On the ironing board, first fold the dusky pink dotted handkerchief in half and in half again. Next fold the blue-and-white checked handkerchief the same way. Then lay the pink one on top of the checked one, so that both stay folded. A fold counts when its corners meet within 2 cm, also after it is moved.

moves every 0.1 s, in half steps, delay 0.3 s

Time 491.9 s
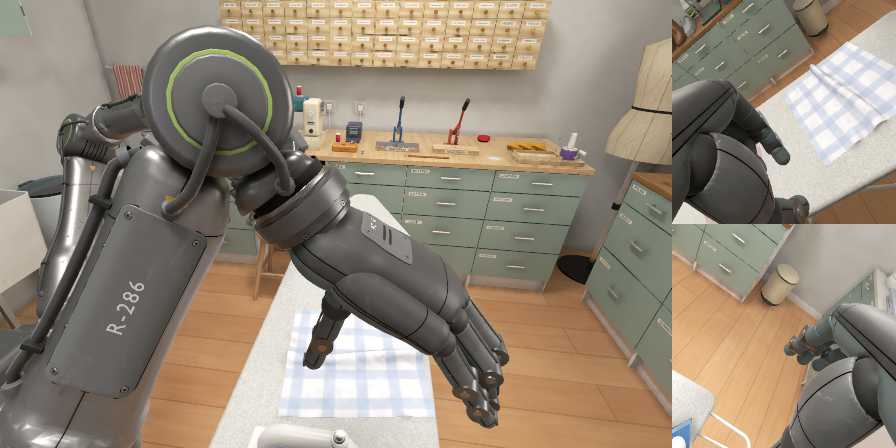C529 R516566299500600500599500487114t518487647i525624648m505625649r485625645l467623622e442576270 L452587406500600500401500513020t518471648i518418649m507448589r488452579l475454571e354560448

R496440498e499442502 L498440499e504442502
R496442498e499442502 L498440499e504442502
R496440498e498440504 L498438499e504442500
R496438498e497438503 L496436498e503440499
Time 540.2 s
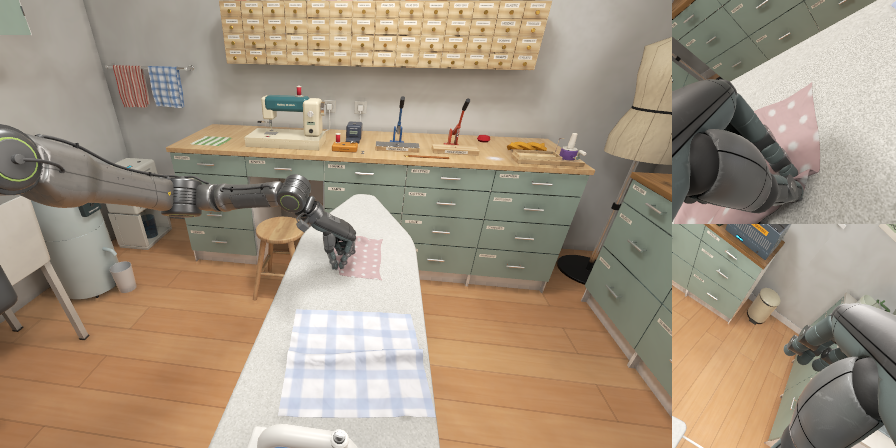C529 R516479299500600500599500487114t518487647i525624648m505625649r485625645l467623622e442487270 L505646447501600501401501484000t517455650i520438650m507448588r488452578l474453571e396603462

L512442499m500500496r500500497l501499497
L513442499i502516494m500500496r500500497l501499497
L513446501m500500496r500499497l500499497
L513450501m500500496r500499497l500500497
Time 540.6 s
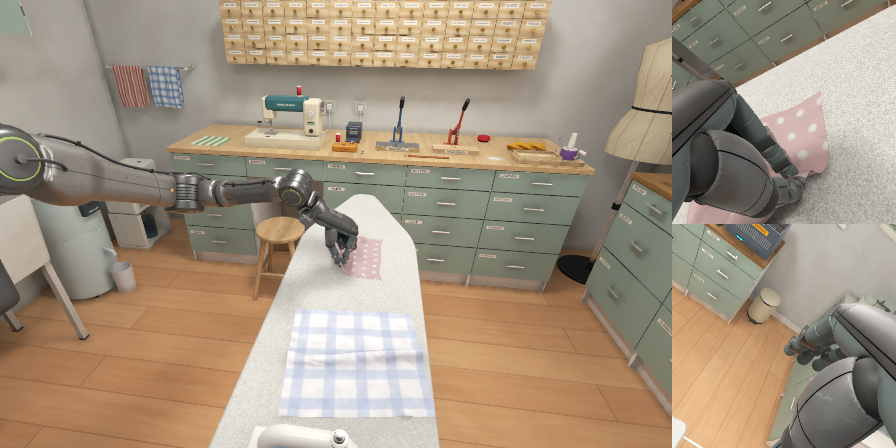C529 R516479300500600500599500487114t518487647i525624648m505625649r485625645l467623622e442487270 L507641448501600501401501484000t518454649i520438650m508448584r488452574l475453567e397600463

L508464501t502481494m500500496r500499497l500500497
Lm500499497r500499497l500499497
Lm500499498
Lm500499498r499498498
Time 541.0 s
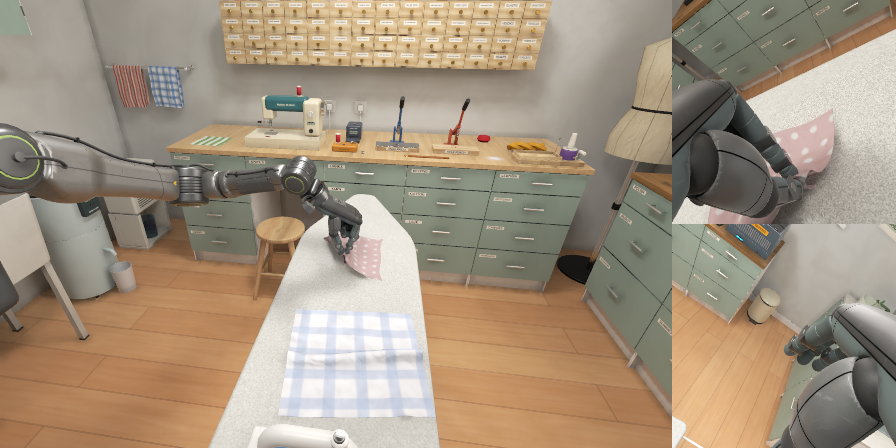C529 R516479299500600500599500487114t518487647i525624648m505625649r485625645l467623622e442487270 L509633448501600501401502484000t517454649i520438650m508448578r488452570l475452563e400595464

Lm500499499
hold
hold
hold
